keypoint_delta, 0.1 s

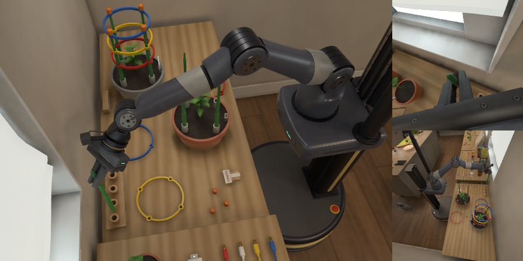R -294 884 428, -48 72 -50, -72 -1 69, 8. Base. Camera 1213, -1 83 56, 100 1 0

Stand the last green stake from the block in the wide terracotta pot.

R530470520495501507506501496 B500500500
